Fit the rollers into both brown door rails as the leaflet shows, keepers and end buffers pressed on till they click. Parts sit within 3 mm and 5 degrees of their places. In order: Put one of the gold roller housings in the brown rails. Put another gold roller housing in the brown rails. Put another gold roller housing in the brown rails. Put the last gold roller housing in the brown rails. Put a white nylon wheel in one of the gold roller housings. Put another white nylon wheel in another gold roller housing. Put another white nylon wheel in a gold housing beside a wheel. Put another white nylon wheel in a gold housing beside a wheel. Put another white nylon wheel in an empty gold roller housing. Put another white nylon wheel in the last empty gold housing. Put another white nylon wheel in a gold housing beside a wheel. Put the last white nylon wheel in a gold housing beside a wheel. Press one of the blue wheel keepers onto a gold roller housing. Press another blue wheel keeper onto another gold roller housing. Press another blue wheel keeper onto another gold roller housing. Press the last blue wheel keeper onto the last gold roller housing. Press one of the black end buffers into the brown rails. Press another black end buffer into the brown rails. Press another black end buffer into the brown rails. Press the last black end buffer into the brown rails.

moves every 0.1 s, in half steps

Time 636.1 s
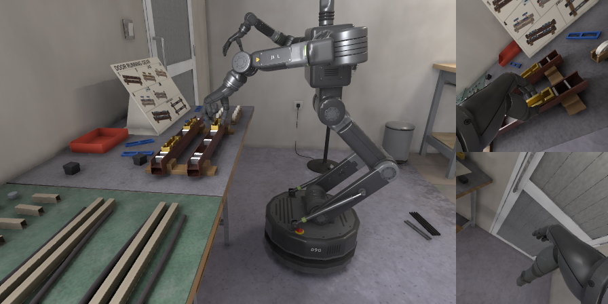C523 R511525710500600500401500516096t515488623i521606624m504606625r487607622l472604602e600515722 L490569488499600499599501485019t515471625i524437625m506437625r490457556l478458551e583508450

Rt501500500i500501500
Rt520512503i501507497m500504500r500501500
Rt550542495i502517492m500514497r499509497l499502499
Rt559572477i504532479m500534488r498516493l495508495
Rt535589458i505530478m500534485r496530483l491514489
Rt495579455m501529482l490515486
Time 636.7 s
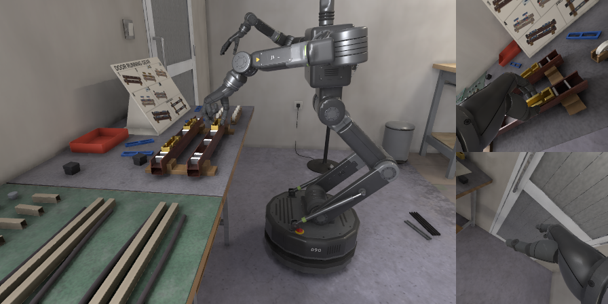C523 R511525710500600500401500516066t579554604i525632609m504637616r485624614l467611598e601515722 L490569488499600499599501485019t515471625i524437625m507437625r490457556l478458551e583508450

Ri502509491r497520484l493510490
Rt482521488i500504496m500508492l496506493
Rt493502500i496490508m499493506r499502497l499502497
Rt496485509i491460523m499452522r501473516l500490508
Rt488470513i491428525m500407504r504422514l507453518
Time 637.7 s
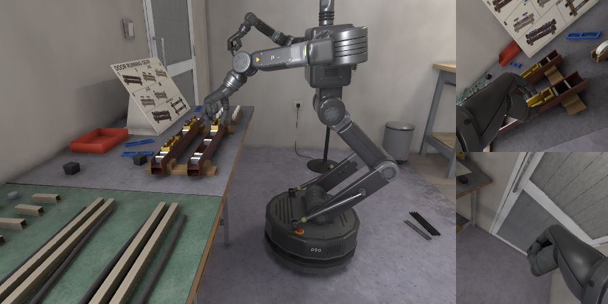C523 R511525710500600500401500516000t524547582i517550625m506544578r490540570l478539565e601515722 L490569488499600499599501485019t515471625i524437625m507437625r490457556l478458551e583508450

R498502500t497498499i500498500m500500496l500500495 Lt501483495i499507498m499506499
R499516494500496500500 Lt500495499i500502500m500502500
R500532486500490500500 Lt500501500i500499500m500499500
R499556476500484500500 L500504500t500501500i500499500m500498500
R498574467500478500500 Lt500501500i500498500m500497500
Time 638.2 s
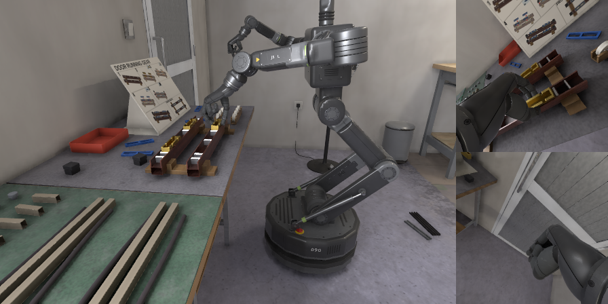C523 R511531708500600500401500510000t521544581i517547624m506544574r490540566l478539560e603516722 L490569488499600499599501485022t515474625i524437625m506437624r490457556l478458551e583508450

R499588462500476500500 Lt501501500i500497500m500496501
R499592460500474500500 Lt501505499i500492500m500492501r500501502l500501501
R499588462498474500500 Li500492500m500490501r500503503l501502503
R501578466498478500500 L500498500t500503499i500495500m500489502r500502506l501502506
R500558474500484500500 L500478500t499500500i500499500m500497501r500500505l500500504
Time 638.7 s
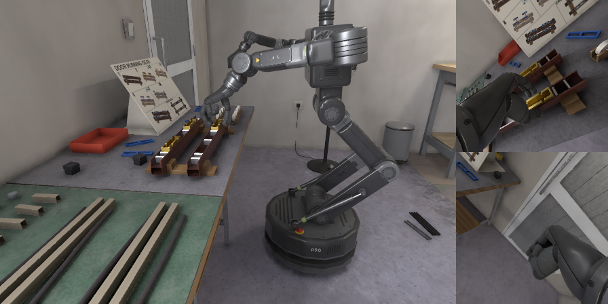C523 R511552699500600500401500489000t521544581i517547624m506544574r490540566l478539560e608520722 L490569488500600499599500485036t515479624i524428625m506427625r490459559l478460554e583509450

R500538482500490502500 L504454503m500502500r500500503l500500503
R501518492500494502500 L519426511500504500500t500499500r500500502l500500502
L534408519500508500500r500500502
L549396525500512500500r500500502l501500502
L555394528502514498500r500500502
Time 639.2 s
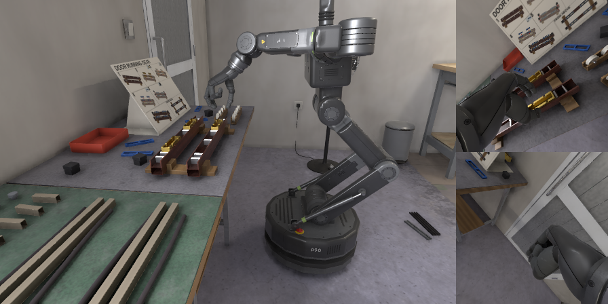C523 R511557696500600500401500484000t521544581i517547624m506544574r490540566l478539560e609521722 L495552491499600499598500481034t515477624i524429625m506429625r490459564l478460558e588502450

L557392528502514498500
L555394528502514498500l500501501
L553398527500512498500r500501501
L547410525500512498500
L536432519502510498500
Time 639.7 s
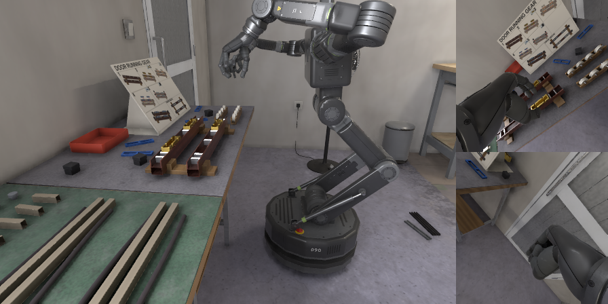C523 R511557697500600500401500484000t521544581i517547624m506544574r490540566l478539560e609521722 L509527498500600499595500470034t515477624i524429625m506429625r490460566l478461560e597495451

L522454513
L511476508
hold
hold
hold
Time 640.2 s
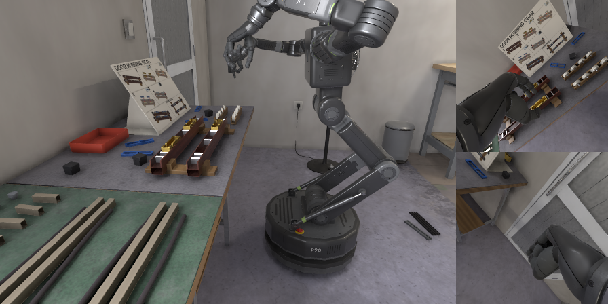C523 R511557697500600500401500484000t521544581i517547624m506544574r490540566l478539560e609521722 L512521500500600500595500468034t515477624i524429625m506429625r490460566l478461560e597495451

B504501505
B513503517
B524506533
B536509548
B545512560
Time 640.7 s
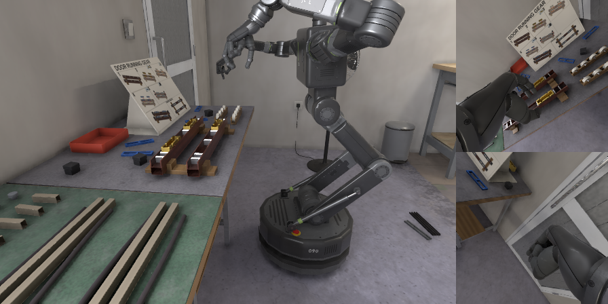C523 R488557684499600500403499474000t521544581i517547624m506544574r490540566l478539560e587521720 L511521489500600500598500478034t515477624i524429625m506429625r490460566l478461560e599495449

L490502497500502500500 B551513567
B554514572
B553514571
B549514565
B541511554
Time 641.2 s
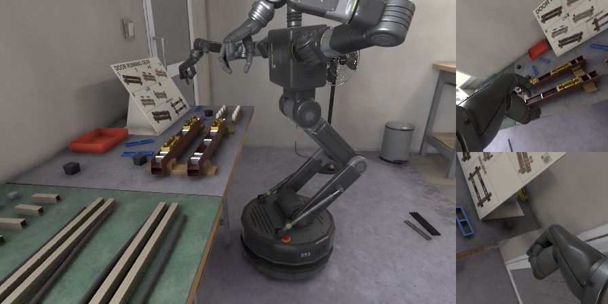C523 R440557645500600500413500451000t521544581i517547624m506544574r490540566l478539560e528521705 L509522461500600500600500502034t515477624i524429625m506429625r490460566l478461560e606495445

R504496499500500500500 B531508542
B519505526
B507502510
hold
R503498505 L505496505
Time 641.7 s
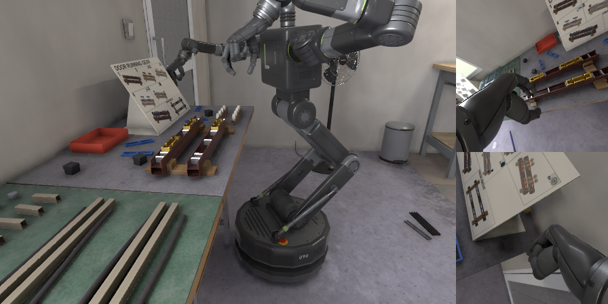C523 R430557633500600500416500446000t521544581i517547624m506544574r490540566l478539560e509520697 L511521454500600500600500508034t515477624i524429625m506429625r490460566l478461560e609494444

hold
hold
hold
hold
hold
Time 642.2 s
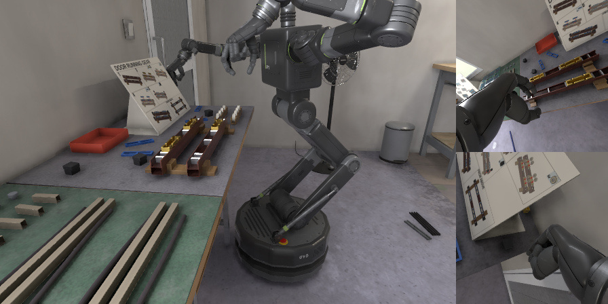C523 R429557633500600500416500446000t521544581i517547624m506544574r490540566l478539560e508521697 L510522454500600500600500508034t515477624i524429625m506429625r490460566l478461560e609495444

R493502493497496504500
R482504483495492509500
R468510469490486517500
R457514460487482522500
R450518453484480526500
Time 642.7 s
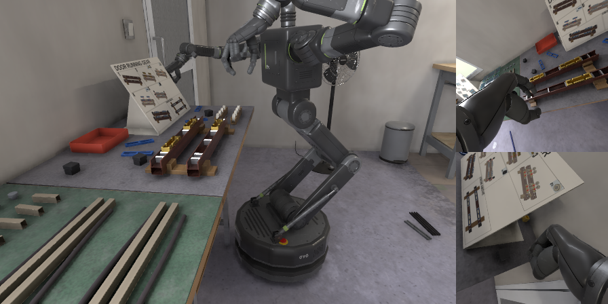C523 R423559627489599492423486438000t521544581i517547624m506544574r490540566l478539560e506523695 L511521454500600500600500508034t515477624i524429625m506429625r490460566l478461560e609495444

R450518451484480526500
R452516453484480526500
R455514458487482524500
R457514460487482522500
R457514460487482522500
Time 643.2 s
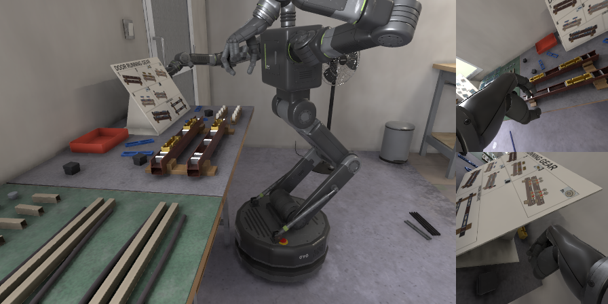C523 R411563615472593477439464429000t521544581i517547624m506544574r490540566l478539560e501531690 L511521454500600500600500508034t515477624i524429625m506429625r490460566l478461560e609495444

R454516455487480524500
R450518451484480526500
R449518449484480528500
R449518449484480528500
R450516449486480526500
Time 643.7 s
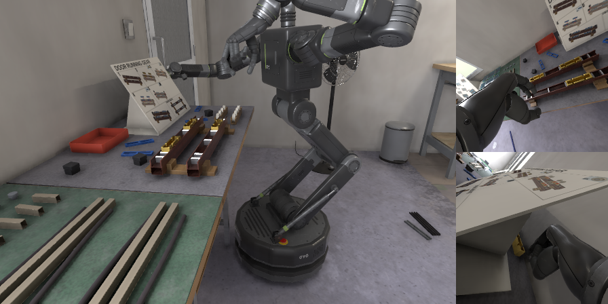C523 R398567602458581459462443427000t521544581i517547624m506544574r490540566l478539560e494545678 L511522454500600500600500508034t515477624i524429625m506429625r490460566l478461560e609495444

R454514451489484525500
R458514454489486523500
R462512456491490521500
R469510461492492517500
R476504468494494513500
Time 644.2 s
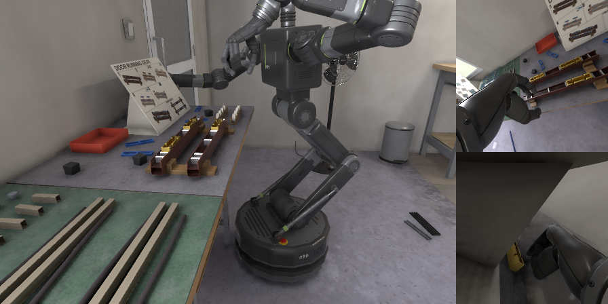C523 R389570591451571449478433429000t521544581i517547624m506544574r490540566l478539560e488556660 L510522454500600500600500508034t515477624i524429625m506429625r490460566l478461560e609495444

R486502482
hold
hold
hold
hold
hold
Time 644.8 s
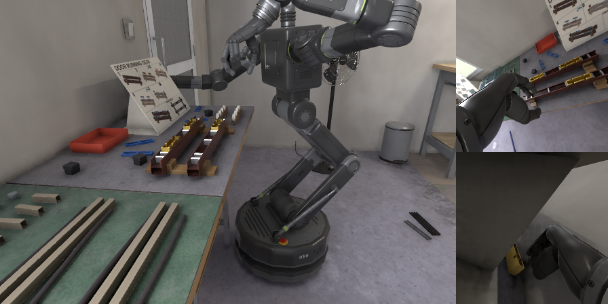C523 R387570589449568447481432429000t521544581i517547624m506544574r490540566l478539560e486557656 L510522454500600500600500508034t515477624i524429625m506429625r490460566l478461560e609495444

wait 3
R500496502
hold
hold
R502500502
hold
hold
R502510502
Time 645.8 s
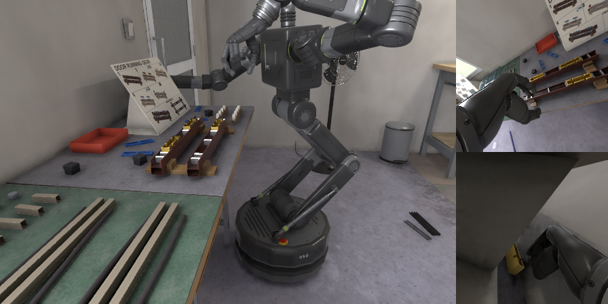C523 R387570589449568447481432429000t521544581i517547624m506544574r490540566l478539560e486557656 L510522454500600500600500508034t515477624i524429625m506429625r490460566l478461560e609495444

R501522504e502504498
R504530503
R502524502
R502522500
R499518504
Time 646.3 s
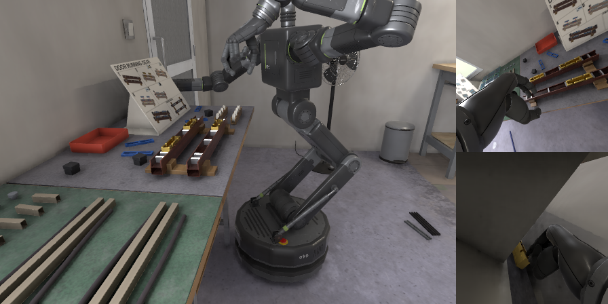C523 R388576589449568447481432430000t521544581i517547624m506544574r490540566l478539560e487559655 L510522454500600500600500508034t515477624i524429625m506429625r490460566l478461560e609495444

R504512513
R511504524
R517500539
R520500547
R519500553
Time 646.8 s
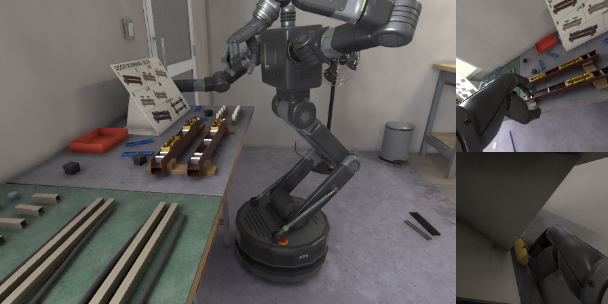C523 R390577595449568447481432429000t521544581i517548624m506544574r490540566l478539560e490560659 L511522454500600500600500508034t515477624i524429625m506429625r490460566l478461560e609495444

R519498551
R519498551
R519498551i500501500
R519500551e521494535
R521500551
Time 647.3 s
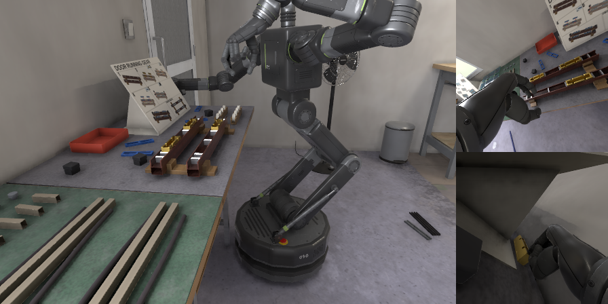C523 R394577607449568447481432430000t521544581i517547624m506544574r490540566l478539560e496560667 L511522454500600500600500508034t515477624i524429625m506429625r490460566l478461560e609495444

R521500549i499503501
R520500549
R520500549
R519498551i500501500
R519498551
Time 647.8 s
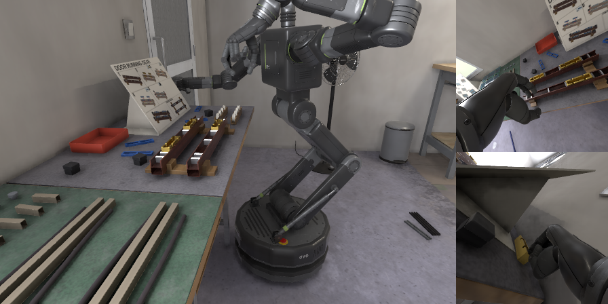C523 R400577620449568447481432430000t521544581i517549625m506544574r490540566l478539560e502559674 L511522454500600500600500508034t515477624i524429625m506429625r490460566l478461560e609495444

R518500549
R515500538
R510498528i499503501
R506484515
R501470506
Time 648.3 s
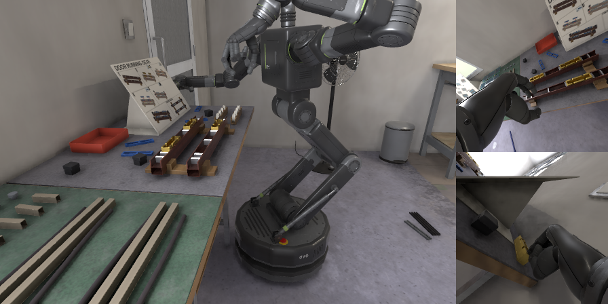C523 R403577629449568447481432429000t521544581i517548625m506544574r490540566l478539560e505558678 L511521454500600500600500508034t515477624i524429625m506429625r490460566l478461560e609495444

R500460500i500499500e500480516
R500462500e498480516
R500476500e499486510
R500490500
hold
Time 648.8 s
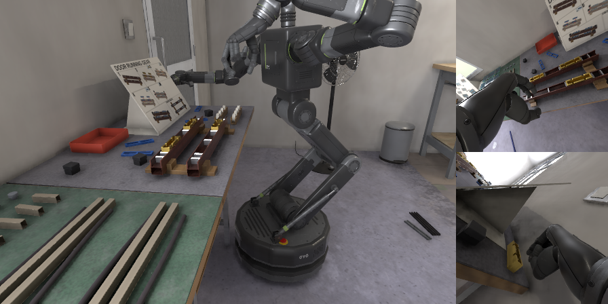C523 R403570629449568447481432429000t521544581i517548625m506544574r490540566l478539560e505554681 L511521454500600500600500508034t515477624i524429625m506429625r490460566l478461560e609495444

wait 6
R498500498
hold
hold
hold
hold
Rt500500507i499509502
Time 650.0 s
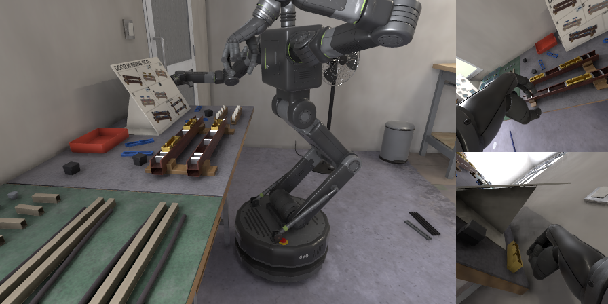C523 R403570629449568447481432430000t521544581i517548625m506544574r490540566l478539560e505554681 L511521454500600500600500508034t515477624i524429625m506429625r490460566l478461560e609495444

Rt498491529i497527504
Rt496467542i498546502
Rt495449534i499548497l501500500
Rt496454516
Rt498471501
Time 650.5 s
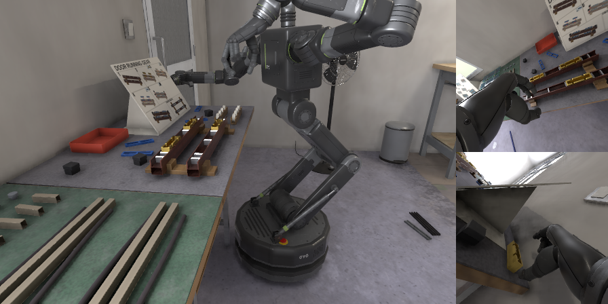C523 R403570629449568447481432430057t516500625i515600626m506544574r490540566l478539560e505554681 L511521454500600500600500508034t515477624i524429625m506429625r490460566l478461560e609495444

Rt499488498
hold
Ri500503499
hold
hold
R502498498501504496500t500510501i500493501
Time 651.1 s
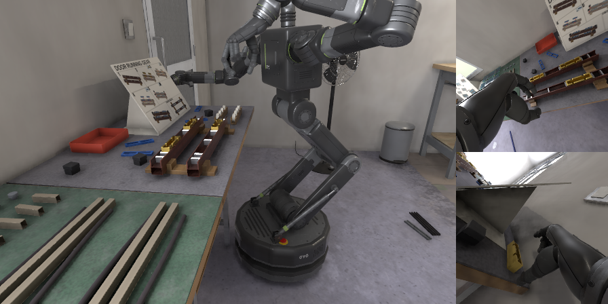C523 R403570629449568447481432430071t515488623i515605624m506544574r490540566l478539560e505554681 L511521454500600500600500508034t515477624i524429625m506429625r490460566l478461560e609495444

R507498495499508492500t500515501i500488501
R511496491500516484500t500515501i500488501
R514496488499522480500t500512500i500492499
R516494488499526476500t500513500i500492499
R516496486500528474500t500514500i500489500
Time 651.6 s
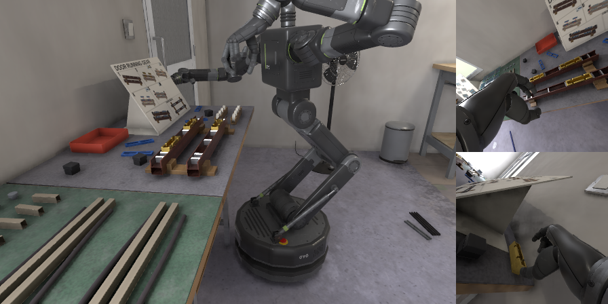C523 R406570627452575454462435434043t515508624i515589625m506544574r490540566l478539560e509550687 L511521454500600500600500508034t515477624i524429625m506429625r490460566l478461560e609495444

R516494486500530472500t500512500i500487500
R516494484500530472500t500509500i500487500
R516494486499526476500t500503500i500495500m500500499r500500499
R514494490499524478500t501517496i502482496m500500497r500500497l501501498
R512496489497524477500t500501500i500498500m500500501r500501500l501500500
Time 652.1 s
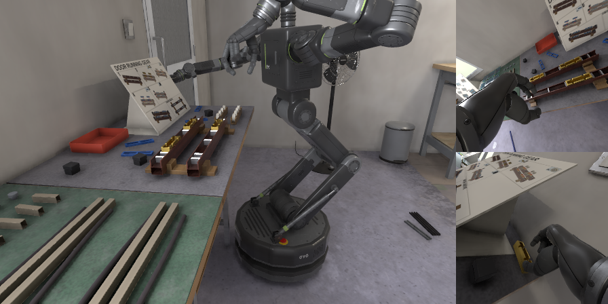C523 R410569624460585465436447445020t515523624i515572625m506543573r490540565l478539559e509533695 L511521454500600500600500508034t515477624i524429625m506429625r490460566l478461560e609495444

R510496489495524477500t501509498i501489498m500500499r500500499l500500499
R505498491493526477500t500493502i499506502m500500502r500500501l500500501
R501498492491528475500t500495501r500500501
R495498493487530474500
R491500495485530476500
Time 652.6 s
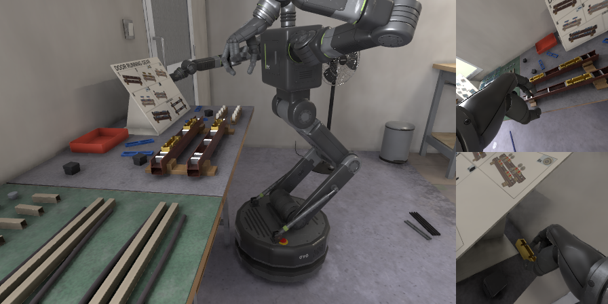C523 R412569622470589467418458462019t515523624i515571625m506543574r490540566l479539559e508530694 L511521454500600500600500508034t515477624i524429625m506429625r490460566l478461560e609495444

R486500496485530478500
R485500494483530479500
R482502496483530479500
R480504495480530481500
R478504499480530481500
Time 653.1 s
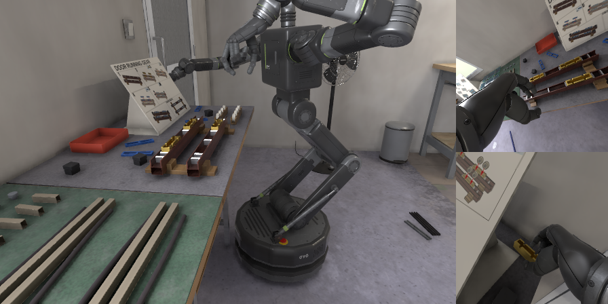C523 R408569621478589460404473493021t515522624i515572626m506543575r490540566l479539560e504535691 L511521454500600500600500508034t515477624i524429625m506429625r490460566l478461560e609495444

R478504499478530481500
R478504497478530481500
R478504497480528483500
R478504497480528483500
R480502499480526483500
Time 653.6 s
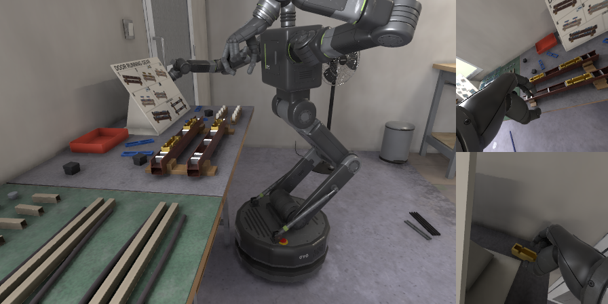C523 R403571620480584450403489520021t515522624i515572626m506543575r490540566l479539560e500540686 L511522454500600500600500508034t515477624i524429625m506429625r490460566l478461560e609495444

R482502498484524486500
R486502498487518488500
R492502499493512493500
R496500501
hold
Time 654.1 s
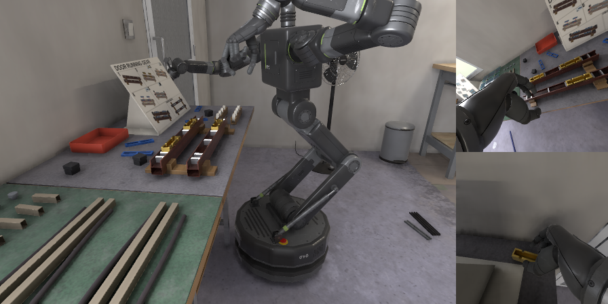C523 R400571619480581445406500534021t515522624i515572626m506543575r490540566l479539560e498542682 L511522454500600500600500508034t515477624i524429625m506429625r490460566l478461560e609495444

hold
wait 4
R500510500
R500522500498500500500
R500530498
R500528500t500504500i500497500
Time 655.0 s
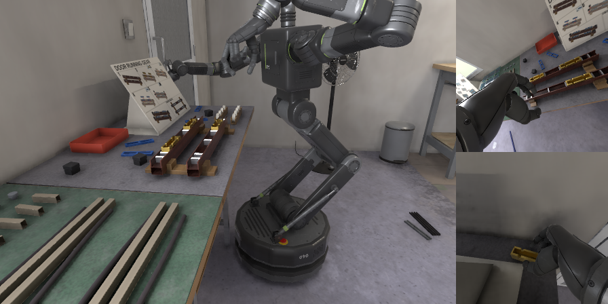C523 R400575619480581444406500534021t515522624i515572626m506543575r490540566l479539560e498544682 L511522454500600500600500508034t515477624i524429625m506429625r490460566l478461560e609495444

R500522500t500506500i500495500
R500518500i500495500
Rt500505500i500494500
Rt500504500i500494500
Rt500504500i500499500
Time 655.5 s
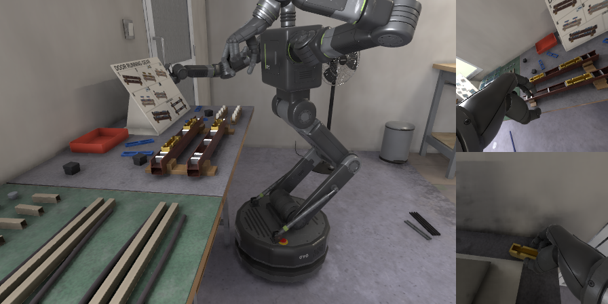C523 R400578619480581444406500534012t515528624i515566626m506543574r490540566l479539560e498545682 L511522454500600500600500508034t515477624i524429625m506429625r490460566l478461560e609495444

Rt500501499i500497499
Rt500508498i501489497m500500498r500500499l500500499
Rt501516495i502481494m500500497r500500497l501500497
Rt502521493i503478492m500500497
Rt502522493m500500497r500500497
Rm500500497r500500497l501500498
Rm500500497l500500498
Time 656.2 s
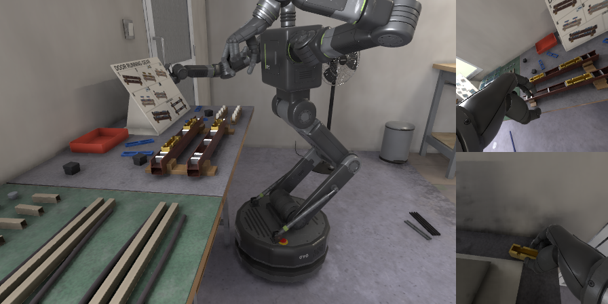C523 R400578619480581444406500534009t515529624i515563625m506544570r490540562l479539556e498545682 L511522454500600500600500508034t515477624i524429625m506429625r490460566l478461560e609495444

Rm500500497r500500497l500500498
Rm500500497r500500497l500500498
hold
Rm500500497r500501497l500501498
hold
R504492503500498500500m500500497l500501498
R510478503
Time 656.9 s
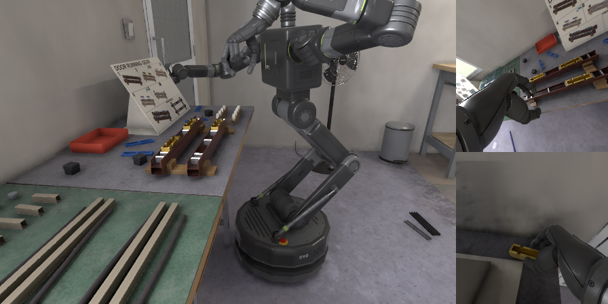C523 R400578619481581444406500533009t515529624i515563625m507544565r490541557l478540552e499545682 L511522454500600500600500508034t515477624i524429625m506429625r490460566l478461560e609495444

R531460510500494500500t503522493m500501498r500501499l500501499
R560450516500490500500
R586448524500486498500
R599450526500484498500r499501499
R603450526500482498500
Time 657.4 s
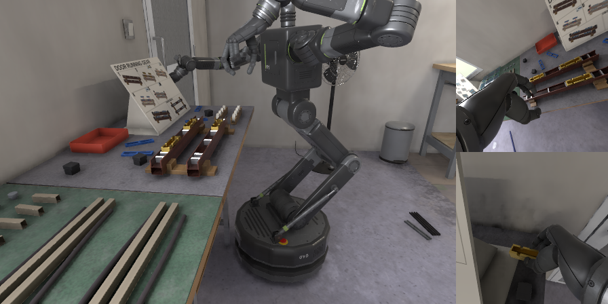C523 R415567623485581443403500526009t515530624i515563625m507545563r490542556l478541551e508534694 L511521454500600500600500508034t515477624i524429625m506429625r490460566l478461560e609495444

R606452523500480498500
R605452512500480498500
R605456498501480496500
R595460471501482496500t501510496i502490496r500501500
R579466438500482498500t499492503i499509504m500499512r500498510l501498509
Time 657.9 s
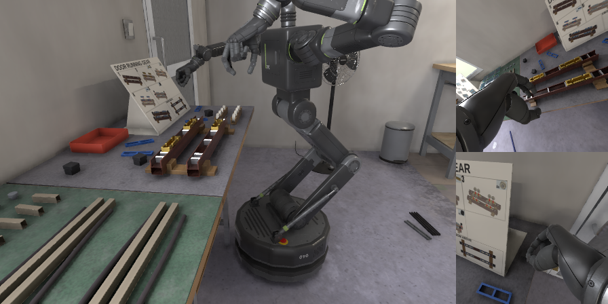C523 R441556625495582442401501511000t516541621i517551622m507545562r490542556l478541551e525508704 L511521454500600500600500508034t515477624i524429625m506429625r490460566l478461560e609495444

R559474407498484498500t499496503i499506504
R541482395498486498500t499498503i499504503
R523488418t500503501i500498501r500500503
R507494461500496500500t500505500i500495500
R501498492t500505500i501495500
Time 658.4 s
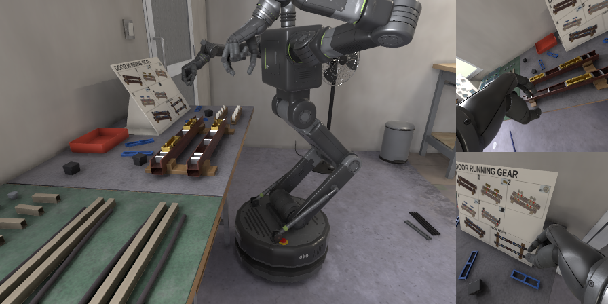C523 R451552606501581442400502502000t515539625i516556626m507544574r490540566l479539560e517521701 L511522454500600500600500508034t515477624i524429625m506429625r490460566l478461560e609495444

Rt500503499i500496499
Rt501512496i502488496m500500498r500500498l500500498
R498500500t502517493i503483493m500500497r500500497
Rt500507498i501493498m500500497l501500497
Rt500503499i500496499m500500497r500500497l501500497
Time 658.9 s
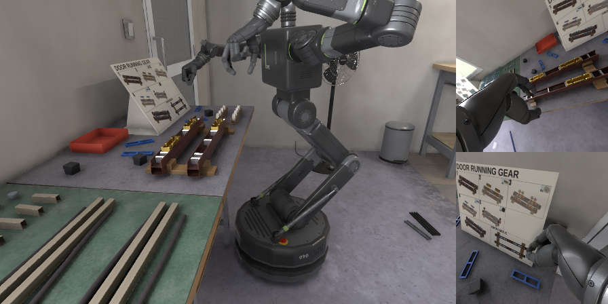C523 R451552606501581442400502501000t515543624i519552626m507544572r490540564l479539558e517521701 L511521454500600500600500508034t515477624i524429625m506429625r490460566l478461560e609495444

Ri498497499m500500497r500500497
Rm500500497l500500498
R499494504t500502499i500497499
R502480516t500493500i500507500m500500501r500500501l500500501
R507466535502500500500t500480500i499519500m500500505r500500502
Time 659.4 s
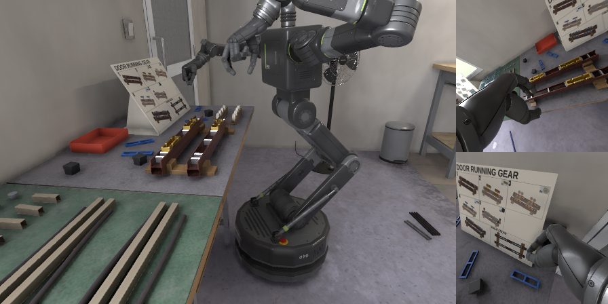C523 R451551607501581442400502501000t515540624i516553626m507544568r490540561l479540555e518519701 L511521454500600500600500508034t515477624i524429625m506429625r490460566l478461560e609495444

R522456562506502501500t500476500i499525500m500500506l500500502
R539458582510502499500m500499503r500500502l500500502
R556468592512502500500i499509500m500500502r500500502e628334497
R564480596514502500500r500500502l500500502
R570492594514502500500r500500502
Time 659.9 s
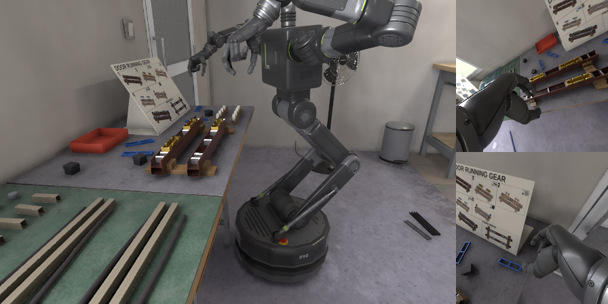C523 R461543626500586449400501503029t515517624i515578626m507543574r490540564l478539558e542486703 L511521454500600500600500508034t515477624i524429625m506429625r490460566l478461560e609495444

R572500595516502498500
R572506593516502498500i500499499
R572508593518502498500
R572508591518500498500
R574508591518500498500
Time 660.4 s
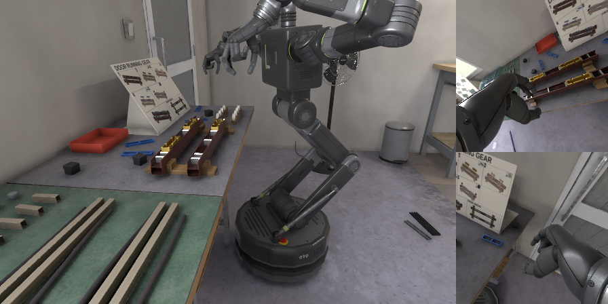C523 R477544648498592460400500505029t515516624i515576625m507544575r490540566l478539559e574477695 L511521454500600500600500508034t515477624i524429625m506429625r490460566l478461560e609495444

R574508591518500498500
R567506584516502498500e598544463
R552504566512502498500e576566478
R536504549510500497500e555608497
R529504540508500497500e537654507
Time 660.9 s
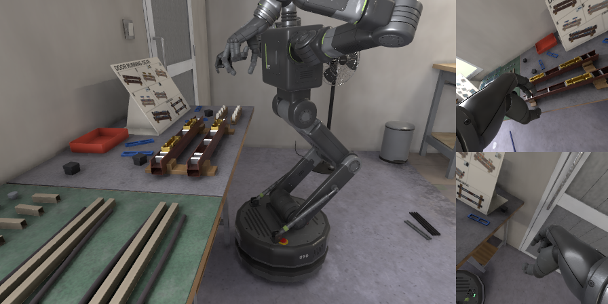C523 R494546668498596471400500507029t515516624i515577625m507544575r490540566l478539559e596492689 L511521454500600500600500508034t515477624i524429625m506429625r490460566l478461560e608495444

R527504540508500497500e519682507
R529502540508500499500e500698498
R527502540510500499500e471696492
R527502540510502497500e441688488
R527500540510502497500e417666485
